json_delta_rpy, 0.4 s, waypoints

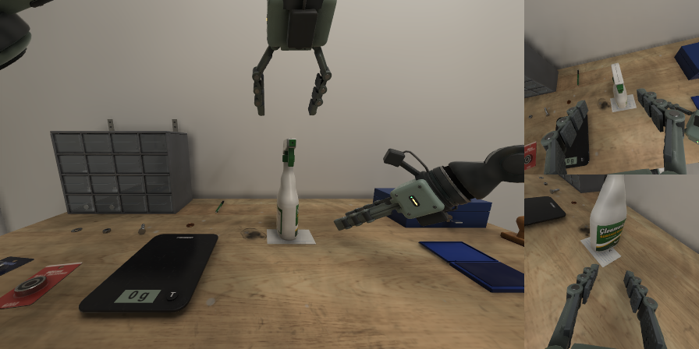R 536 -200 90, 60 54 -60, 67 -74 0, 50. L 530 -50 331, 69 -1 -73, 0 -100 1, 90. Camera 161 0 264, 98 0 -18, 0 -100 0

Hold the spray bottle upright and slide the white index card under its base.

{"right": {"position": {"x": -7.1, "y": -10.9, "z": 7.1}, "rotation": {"roll": -0.6, "pitch": 0.6, "yaw": -0.1}, "grip": 0.52}, "left": {"position": {"x": -13.1, "y": 5.6, "z": 4.7}, "rotation": {"roll": 0.1, "pitch": 0.1, "yaw": -0.1}}}
